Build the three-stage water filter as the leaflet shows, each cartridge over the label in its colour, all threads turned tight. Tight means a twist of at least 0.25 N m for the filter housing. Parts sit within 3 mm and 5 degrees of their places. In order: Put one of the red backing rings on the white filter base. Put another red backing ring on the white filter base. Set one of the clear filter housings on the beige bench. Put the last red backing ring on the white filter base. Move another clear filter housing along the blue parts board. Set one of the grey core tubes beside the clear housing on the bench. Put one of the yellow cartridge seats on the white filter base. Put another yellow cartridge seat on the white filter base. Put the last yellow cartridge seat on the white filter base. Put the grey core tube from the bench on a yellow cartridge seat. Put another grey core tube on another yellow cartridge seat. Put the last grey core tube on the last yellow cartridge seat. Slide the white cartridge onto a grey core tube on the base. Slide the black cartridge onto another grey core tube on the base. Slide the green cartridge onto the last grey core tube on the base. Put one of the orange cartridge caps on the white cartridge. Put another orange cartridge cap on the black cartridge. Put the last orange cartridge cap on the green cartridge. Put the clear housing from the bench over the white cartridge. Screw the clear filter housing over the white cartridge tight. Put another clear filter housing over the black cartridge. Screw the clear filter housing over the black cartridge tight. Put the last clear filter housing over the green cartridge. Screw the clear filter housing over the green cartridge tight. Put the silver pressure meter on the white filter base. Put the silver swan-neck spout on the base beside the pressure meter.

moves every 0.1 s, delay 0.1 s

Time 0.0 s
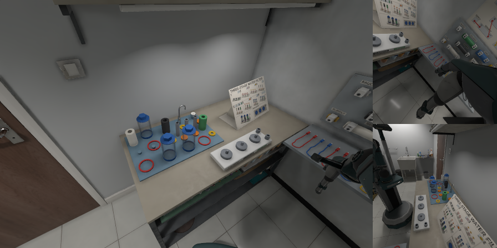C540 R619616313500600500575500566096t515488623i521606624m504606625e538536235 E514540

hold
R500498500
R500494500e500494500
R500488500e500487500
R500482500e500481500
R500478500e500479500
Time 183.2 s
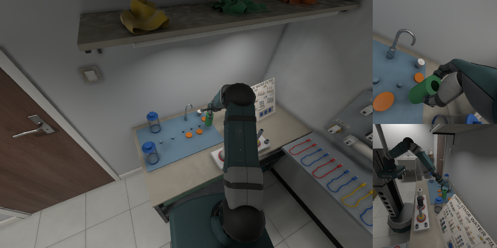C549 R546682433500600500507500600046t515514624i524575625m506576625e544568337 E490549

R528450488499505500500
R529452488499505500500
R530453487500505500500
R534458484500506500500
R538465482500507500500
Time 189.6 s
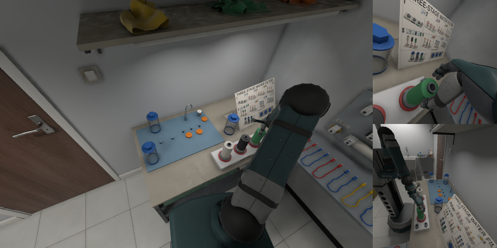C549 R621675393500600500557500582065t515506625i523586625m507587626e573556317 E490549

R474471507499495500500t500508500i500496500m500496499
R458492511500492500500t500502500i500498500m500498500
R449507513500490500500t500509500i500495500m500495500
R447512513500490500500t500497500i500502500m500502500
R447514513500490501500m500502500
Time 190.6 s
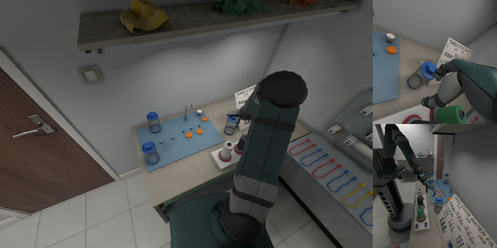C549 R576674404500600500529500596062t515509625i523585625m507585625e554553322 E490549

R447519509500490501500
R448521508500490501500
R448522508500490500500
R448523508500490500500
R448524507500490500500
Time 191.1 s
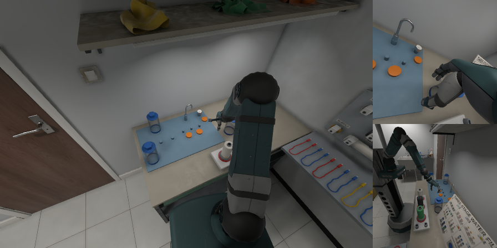C549 R550685408500600499510501599062t515509625i523585625m507585625e544560331 E490549

R449524506501490500500
R449523505501490500500
R449523504500491501500
R449523504500491501500
R450524504500491500500
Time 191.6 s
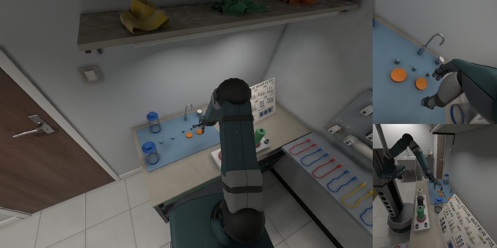C549 R524697411500600499493501600062t515509625i523585625m507585625e532570338 E490549

R456526503500492500500
R464526502501493500500
R478522501
R489516500
R496508500500500500500
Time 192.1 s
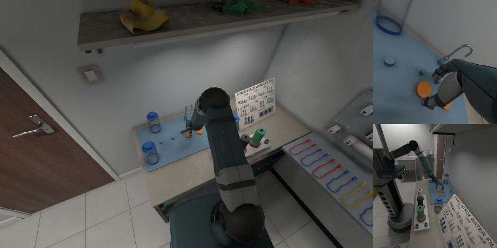C549 R507710412500600500481500598062t515509625i523585625m507585625e524581343 E490549

R498502500500500500500
hold
R500500500
hold
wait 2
R501504500t500502500i500499500m500499500
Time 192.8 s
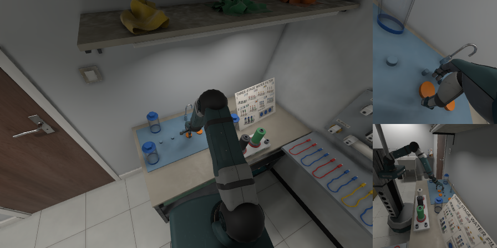C549 R506711413500600500481500598062t515509625i523585625m507585625e523581343 E490549

R503508500t500509500i500496500m500496500
R502511500t500503500i500498500m500498500
R501511500t500510499i500494500m500494499
R500508500t500497500i501500500m500501500
R500506500m500501500
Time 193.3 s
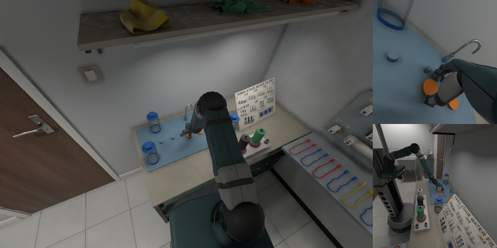C549 R506716413500600500481500598049t515516624i524581625m507581625e523585345 E490549

Ri500502500
hold
hold
Rt500506500i500494500m500494500
Rt500512500i500488500m500488500
Ri500488500m500488500
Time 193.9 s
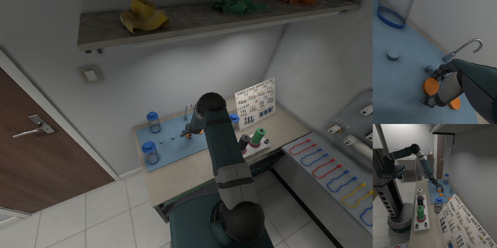C549 R506717413500600500481500598048t515515625i524578626m507578625e523586345 E490549

Rt500511500i500488500m500488500
Rt500503499i500500499m500500499
Rt501508498i499499499m500500499
Rt501513497i499498498m500499498
Rt501512498i499496499m500496499
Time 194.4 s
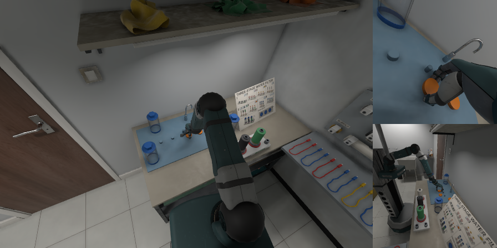C549 R506717413500600500481500598042t515518624i524575625m507575625e523586345 E490549

Ri499494499m500494498
Rm500494499
hold
hold
R507484496500501500500
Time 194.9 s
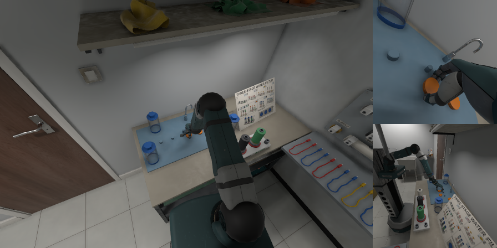C549 R506717413500600500481500598041t516518624i524574625m507575625e523586345 E490549

R514469491500503500500
R525463483500504500500
R534467476500506500500
R538470473500507500500
R539471472499507500500
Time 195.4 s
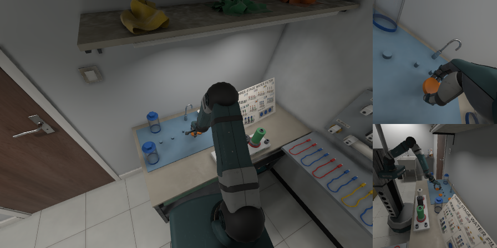C549 R519700403500600501489499599041t516518624i524574625m507574625e531568337 E490549

R539471472499508500500
R540470471499508500500
R540470470500508500500
R539470470500509500500
R538471470499509500500
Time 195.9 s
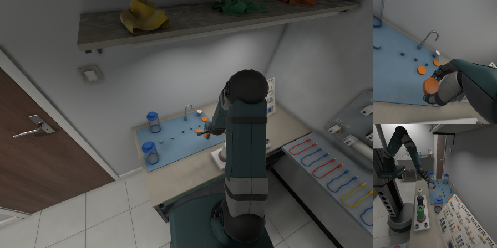C549 R539684388500600501505499600041t516518624i524574625m507574625e540552322 E490549

R538471470499509500500
R538470469499510499500t499510499
R538470469499510500500
R536472471499510500500
R532477473499509500500
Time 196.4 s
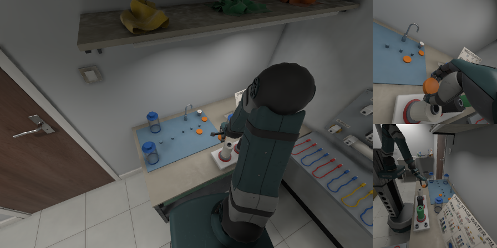C549 R557669372499600500522500598041t514518625i523574625m507574625e546539302 E490549

R525485480500507499500
R517493487500505499500
R509498494
R504500498
hold
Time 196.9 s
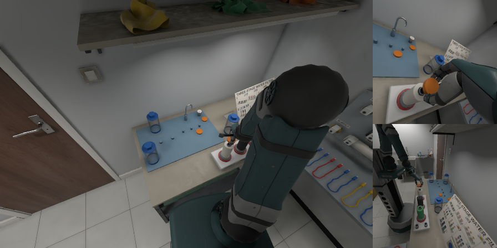C549 R564665365500600500529500596041t514518625i523574625m507574625e547536295 E490549

hold
hold
Rt501511498i500495500
hold
hold
hold
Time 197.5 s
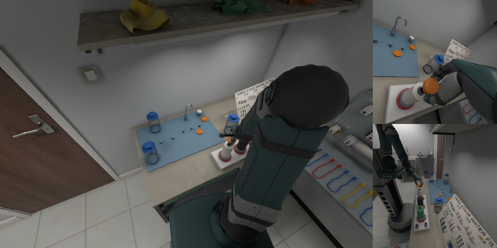C549 R565665365500600500529500596041t514518624i524574626m507574625e547536295 E490549

R500506501
R500512502
R500515502
R499516501
R499516500500500500500
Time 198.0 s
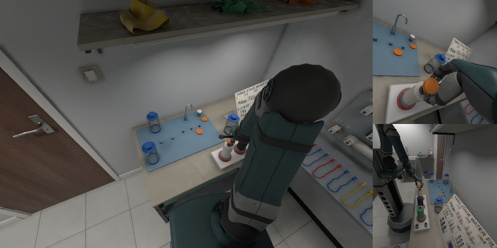C549 R565670366500600500529500596041t514518624i524574626m507574625e549539301 E490549

R500516500
R500512500
R500507500t502511498
R500504500
R500504500
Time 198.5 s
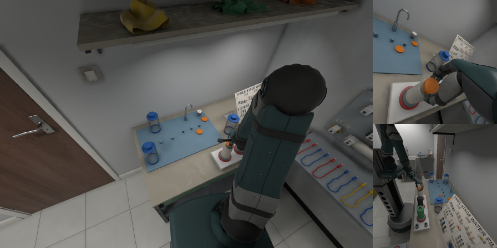C549 R564676366500600500529500596041t515518624i524574626m507574625e550542307 E490549

R500503500
hold
R500500500
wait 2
Rt500505499i500497499m500497499
Rt499500500i500499500m500499500
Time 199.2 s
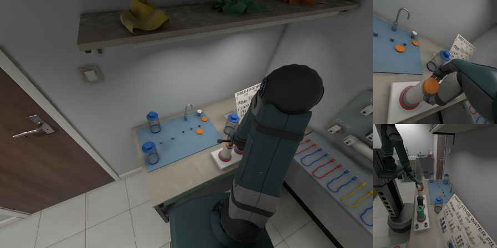C549 R564677366500600500529500596041t516518624i524574626m507574625e551542308 E490549

Rt500498500i500502500m500502500
Rt500496500i500505500m500505500
Rt500493500i500510500m500509500
hold
Rt500497500i500505500m500504500
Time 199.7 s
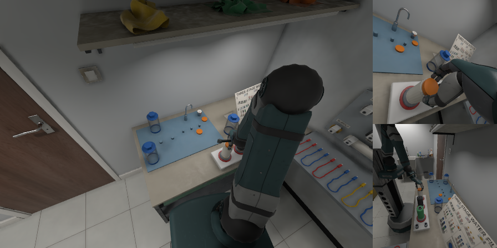C549 R564677366500600500529500596056t515511624i524582626m507582625e551542307 E490549

Ri499501500
Ri499499500
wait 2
R500493500
R500487500
R500487499
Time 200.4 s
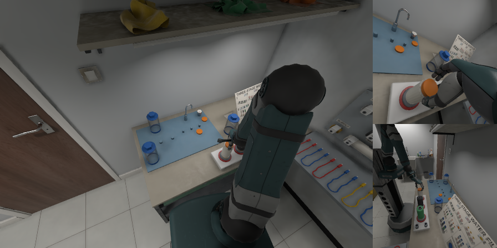C549 R564675366500600500529500596057t515511624i523583626m507583625e550541305 E490549

R500491500
hold
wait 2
Rt500499500i500501500m500499500
Rt500495501i498507501m499490497
Rt500487501i495515501m498474482
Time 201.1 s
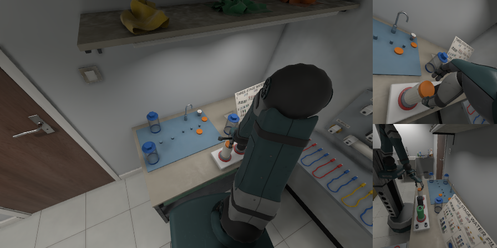C549 R564672366500600500529500596058t515509624i523585626m507581625e549539303 E490549

Rt500481499i494519499m499463459
Rt500482498i494515497m500472455
Ri496508497
Rm501497487
Rm501499495
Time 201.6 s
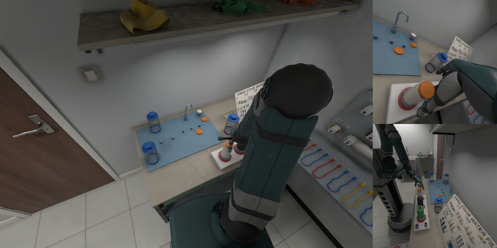C549 R564672366500600500529500596071t515488623i516604624m506544576e549539303 E490549

hold
R495497507500497499500t500512502i499487501
R486493521500491497500
R478492535500486495500t500515501i500489500
R472496543499483494500t500510499i500492499
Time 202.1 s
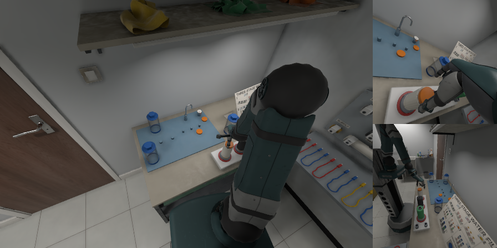C549 R560670374504600500518499598052t515500625i515590626m507543574e547540304 E490549

R469506544500482494500t500509500i500497500
R469519542500483494500t500504500i500495500
R470530539501485495500t500505500i500496500
R471536537501487496500
R471539536501487496500
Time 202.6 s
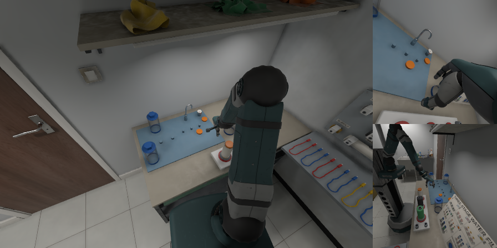C549 R546681396514599502489500599039t515509624i515583625m507543574e542552323 E490549

R471539535501487495500i500497500
R471539534502488495500t500505500i501492500m500500498
R472539534502489496500t500501500i500498500m499500500
R473538532502489496500i500502500m500500501
R475537528502490496500
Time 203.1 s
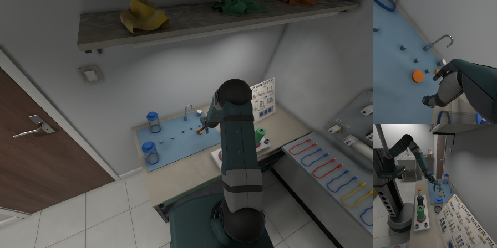C549 R532701414521597507468500595034t515512624i515580625m506543574e535572340 E490549

R480532521501492497500
R487524513501496498500
R494514506501498500500
hold
R499501500
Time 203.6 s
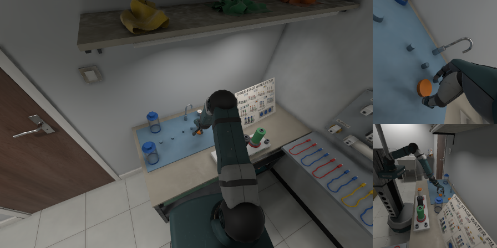C549 R526711421524597510460500592036t515511624i515582625m507543575e532584346 E490549

hold
R500500500500500500500
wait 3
R500504499
R500508499
R500510500
R500511500
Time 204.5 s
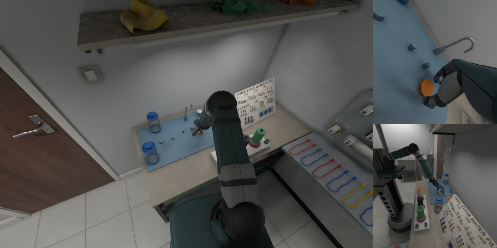C549 R526713421524597510460500592037t515511624i515582625m507543575e532586346 E490549

R500509500
R500505500
R500502500
R500501500
hold
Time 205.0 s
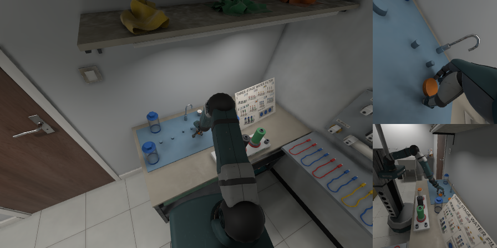C549 R526717421524597510460500592037t515511624i515582625m507543575e532588347 E490549

hold
Rt500512500i500488500
hold
Rt500512500i500488500
Rt501500500i501498500
Rt501503499i501494499m500500498
Rt501508498i502490498m500500497
hold
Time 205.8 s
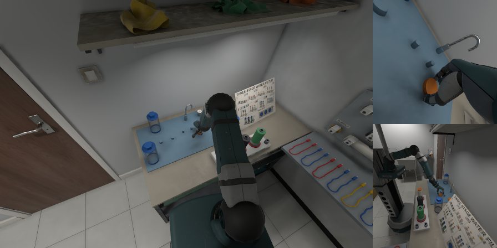C549 R526716421524597510460500592028t515516625i515575626m507543574e532588347 E490549

Rt501511499i501490499m500500497
Ri501490499m500500497
Rm500500497
Rt500509499m500500497
R504492498
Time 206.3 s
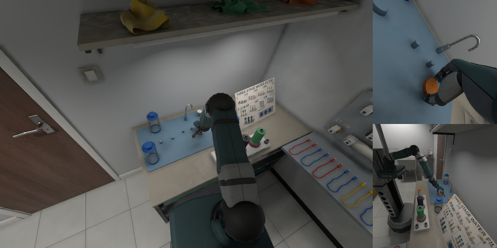C549 R526716421524597510460500592027t515518624i515574626m507544569e532588347 E490549

R511477494500502500500i501490498m500500497
R522466489500504500500t501508499i501492499m500500497
R533465483500506500500t500505499i500495499m500500497
R541468479500508500500t500506499i500494499m500501498
R544470477500509500500t500508499i500493499
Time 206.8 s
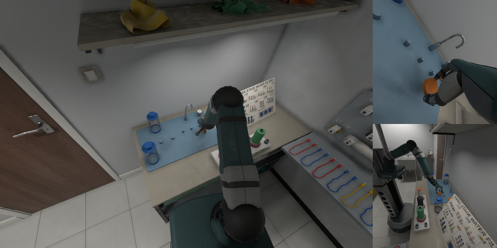C549 R537703415524597509467500594027t515517624i515574626m507544565e539573340 E490549

R545470476499509500500t501509499i501492499
R544471476499509500500t501510499i501491499m500501499
R544470475500509500500
R544470475500509499500
R544470474499509499500m500500499
